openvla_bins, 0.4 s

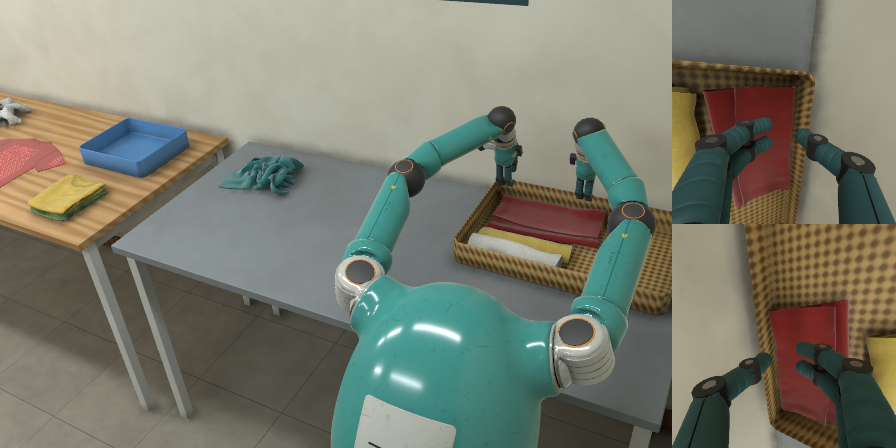R 672 -96 1800, 29 52 80, -42 82 -38, 26, tips 0 -22 146, 12 21 147, -12 20 147. L 491 -141 1897, 31 52 80, 41 -83 38, 25, tips 0 22 146, 12 -21 147, -12 -20 147. Base. Camera 1153, -10 -82 -56

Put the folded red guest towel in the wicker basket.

127 127 124 127 128 128 53 128 128 128 128 128 128 128 128 128 126 127 124 126 127 129 51 128 128 128 128 128 128 128 128 128 128 128 128
